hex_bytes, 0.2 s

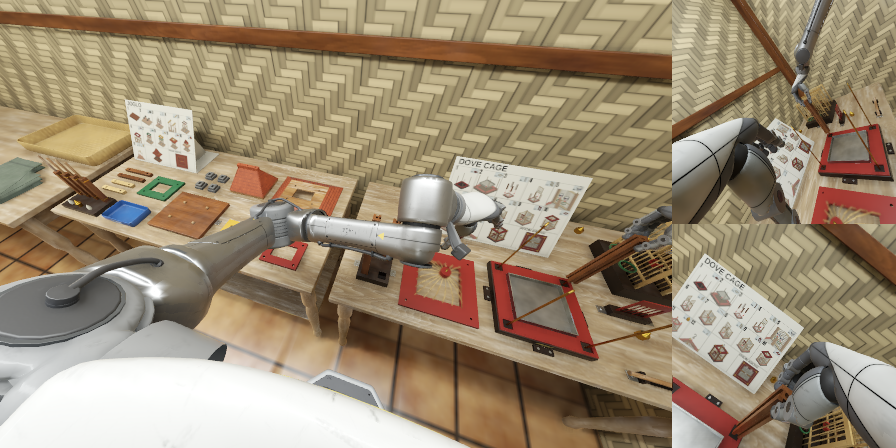R 759 463 327, -1 100 2, 29 -1 96, 18, tips 16 35 136, 26 69 137, 7 69 137, -11 81 131. L 306 408 308, 32 94 13, -87 34 -35, 104, tips 9 10 133, 25 -112 135, 6 -113 135, -11 -113 131. Base. Camera 734, 0 77 64, 100 0 0

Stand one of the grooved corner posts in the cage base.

8057FB8BB7F68107FCF8B800800800800800800800800800800800800800800800800800800000800800800800800800800800800800800800800800800
